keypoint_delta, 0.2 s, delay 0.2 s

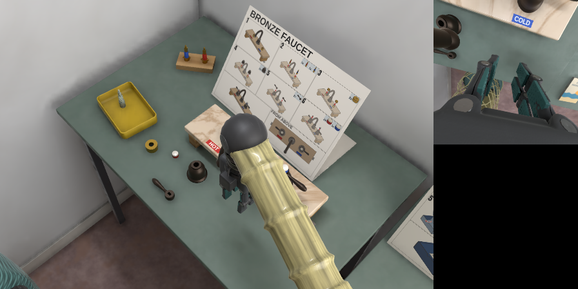R 39 946 511, -1 100 1, 68 1 -73, 36. Camera 1129, -1 82 57, 100 1 0

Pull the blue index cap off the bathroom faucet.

R577488560503501498504499498
